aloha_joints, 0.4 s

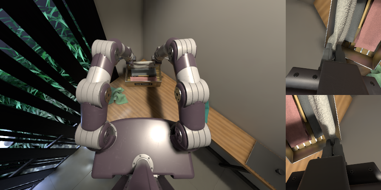R joints -8 52 9 76 -1 14 -81, 653 -104 992, 47 6 -88, 88 -2 47, 7. L joints -9 49 16 72 0 15 -81, 650 91 990, 46 -8 -88, -89 -2 -46, 11. Torso joints 801. Base. Head 0 63. Camera 9 0 1657, 45 0 -89, 0 -100 0
[-0.164, 0.862, 0.274, 1.253, 0.007, 0.259, -1.415, 0.12, -0.145, 0.910, 0.166, 1.324, -0.021, 0.244, -1.407, 0.08, 0.801, 0.000, 0.000, 0.000, 0.003, 1.098]

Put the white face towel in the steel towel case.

[-0.161, 0.893, 0.265, 1.218, -0.010, 0.253, -1.403, 0.07, -0.140, 0.942, 0.158, 1.287, 0.010, 0.241, -1.438, 0.00, 0.801, 0.000, 0.000, 0.000, 0.003, 1.098]
